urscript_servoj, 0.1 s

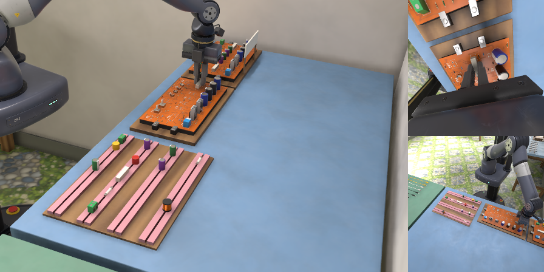R joints -54 62 57 0 61 132, 404 476 43, 0 0 -100, 98 20 0, 10. Torso joints 515. Base. Camera 1107 -740 696, -41 75 -52, 85 52 6
servoj([-0.9422, 1.0906, 0.9960, 0.0037, 1.0562, 2.3118])
rq_move(232)
set_torso([0.515])
set_base([0.000, 0.000, 0.0000])

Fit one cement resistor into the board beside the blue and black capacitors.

servoj([-0.9425, 1.1050, 0.9948, 0.0042, 1.0454, 2.3117])
rq_move(255)
